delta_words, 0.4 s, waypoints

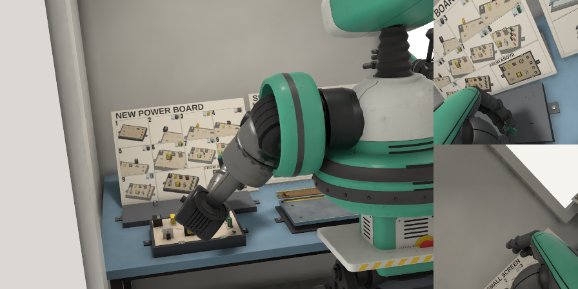R 406 298 1600, -90 5 43, 42 -11 90, 96, tips 15 -12 123, 21 106 124, 4 106 125, -13 107 122, -28 104 102. L 28 612 1539, 0 100 0, 55 0 -84, 4, tips 15 -38 124, 24 -58 126, 6 -57 125, -10 -40 60, -21 -40 54. Base. Camera 1505, -2 31 95, 100 6 0

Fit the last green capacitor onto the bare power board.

R left 1 near 1 tipaway 0 L left 7 up 1 near 44 cw 39 close 4t502488496i499506498m500505498r500498496l500499497 B500500500
